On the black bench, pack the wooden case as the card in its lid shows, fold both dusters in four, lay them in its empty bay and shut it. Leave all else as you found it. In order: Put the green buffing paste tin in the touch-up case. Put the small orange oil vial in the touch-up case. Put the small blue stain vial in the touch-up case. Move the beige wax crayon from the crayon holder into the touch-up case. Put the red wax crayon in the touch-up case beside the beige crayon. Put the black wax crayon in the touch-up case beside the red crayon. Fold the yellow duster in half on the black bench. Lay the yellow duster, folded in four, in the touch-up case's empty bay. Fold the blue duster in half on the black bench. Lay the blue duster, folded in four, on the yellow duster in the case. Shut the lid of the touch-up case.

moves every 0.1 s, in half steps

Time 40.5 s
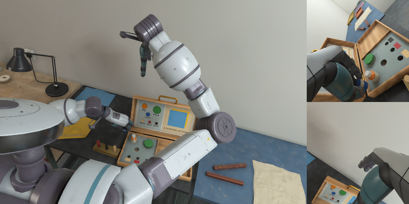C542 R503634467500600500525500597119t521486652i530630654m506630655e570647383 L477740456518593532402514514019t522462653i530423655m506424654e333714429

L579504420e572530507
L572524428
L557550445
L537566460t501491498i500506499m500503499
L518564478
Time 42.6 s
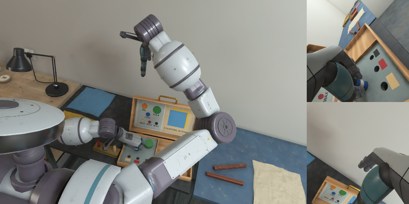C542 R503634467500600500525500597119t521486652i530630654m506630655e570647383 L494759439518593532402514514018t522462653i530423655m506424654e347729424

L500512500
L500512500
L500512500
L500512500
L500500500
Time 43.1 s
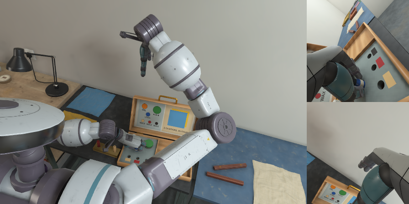C542 R503634467500600500525500597119t521486652i530630654m506630655e570647383 L494762439518593532402514514018t521462653i530423655m506424654e347730423

hold
hold
hold
hold
hold
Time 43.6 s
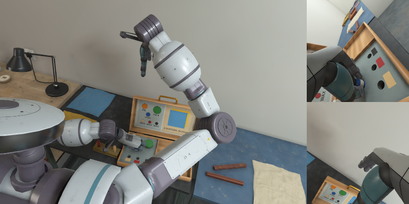C542 R503634467500600500525500597119t521486652i530630654m506630655e570647383 L494761439518593532402514514018t522462653i530423655m506424654e347730423

Lt501492498i500506498m500504499
Lt500497499i500502499m500501499
Lt500501500i500499500m500499500
hold
Lt500501500i500499500m500499500
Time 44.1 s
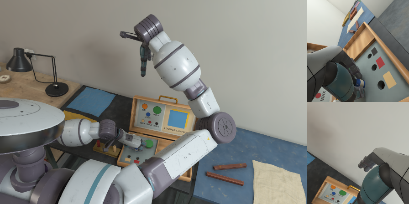C542 R503634467500600500525500597119t521486652i530630654m506630655e570647383 L494761439518593532402514514021t521463653i530421655m506422654e347729423

Lt500501500i500499500m500499500
Lt500503500i500497500m500497500
Lt500507500i500493500m500493500
Lt500508500
Lt501508500i500497499
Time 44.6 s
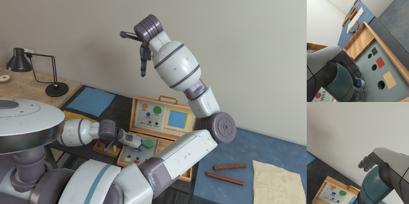C542 R503634467500600500525500597119t521486652i530630654m506630655e570647383 L494761439518593532402514514032t521468653i530415655m506416654e347729423

hold
Lt501504501i500501500
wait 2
Lt501502501
hold
L500496500498496500500t501506501i500495500m500496501
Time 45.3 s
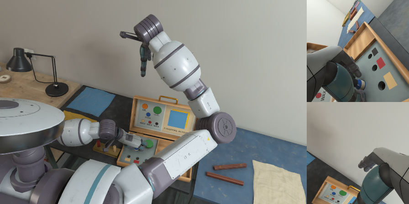C542 R503634467500600500525500597119t521486652i530630654m506630655e570647383 L494761439518593532402514514036t521471653i530415655m506415654e347729423

L500484502496490499500t502510500i500493500m500494500
L500468502492482499500t501508500m500494500
L496454501490472500500t500501500
L492446499488466500500t499497500
L485448497486464499500
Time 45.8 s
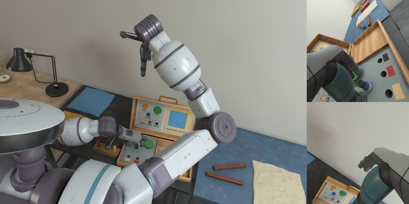C542 R503634467500600500525500597119t521486652i530630654m506630655e570647383 L492752439512595527401514492049t522477654i530408655m506408654e350732422

L479454496486462499500
L471464495486462501500
L464470494486462501500
L458478494486464501500
L450486491486464501500
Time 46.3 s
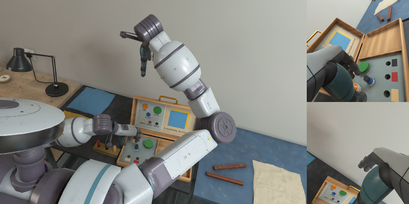C542 R503634467500600500525500597119t521486652i530630654m506630655e570647383 L484744437505598517409512460048t521476654i530408655m506408654e351736418

L441494491486462503500e480514479
L437500491486462501500e473514476
L437504491486464501500
L441510491486464503500
L448512491486466503500
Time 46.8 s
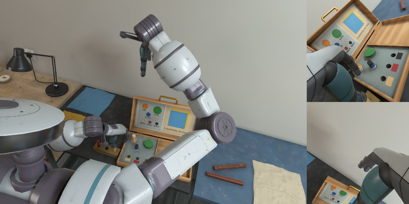C542 R503634467500600500525500597119t521486652i530630654m506630655e570647383 L468744434501600506427505432048t521476654i530408655m506408654e345740411

L458516494488470502500
L473518495490476502500
L486516499494484501500
hold
hold
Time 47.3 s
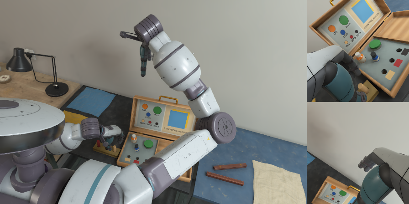C542 R503634467500600500525500597119t521486652i530630654m506630655e570647383 L463747433501600500438501421048t521476654i530408655m506408654e343744406

hold
L500502500
Lt500497500i500502500m500501500
L498512502t500494500i500505500m500505500
L497524507t500494500i500505500
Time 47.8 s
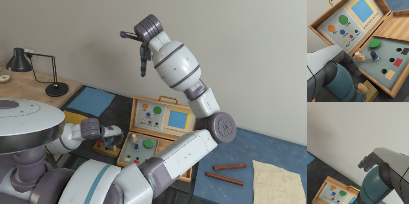C542 R503634467500600500525500597119t521486652i530630654m506630655e570647383 L463749434500600500438500422041t522473654i530412655m506411654e343744406

L497538507t500494500i500505500m500505500
L497540505500498500500t500495500i500505500m500505500
L498534500t500495500i500505500m500505500
L500524500t500495500i500505500m500505500
L502512500t500495500i500506500m500505500
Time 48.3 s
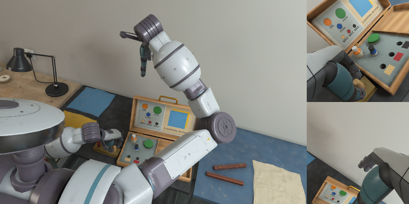C542 R503634467500600500525500597119t521486652i530630654m506630655e570647383 L463757435500600500439500421026t522465654i530419655m506418654e340745402

Lt500495500i500506500m500505500
L500502500t499495500i500506500m500505500
Lt499494500i500506500m500505500
Lt500494500i500506500m500505500
Lt500494500i500506500m500505500
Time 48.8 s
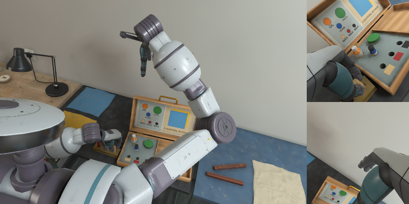C542 R503634467500600500525500597119t521486652i530630654m506630655e570647383 L463757435500600500439500421011t521458654i530427655m506426654e340746402

Lt500499499i500501499m500505500
Lm500505500
Lm500505500
Lt501495499i500503500m500500499
Lt501490498i500506499m500500499
